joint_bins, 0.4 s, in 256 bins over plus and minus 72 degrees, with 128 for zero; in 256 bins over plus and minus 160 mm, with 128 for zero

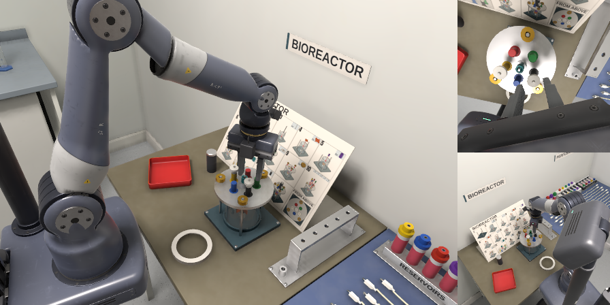R joints -1 25 94 0 61 -41, 466 6 216, -1 1 -100, 66 -75 -1, 36. Torso joints 577. Base. Camera 132 -557 772, 35 72 -60, 91 -42 2

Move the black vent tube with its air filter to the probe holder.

128 131 131 128 123 128 83 128 128 128 128
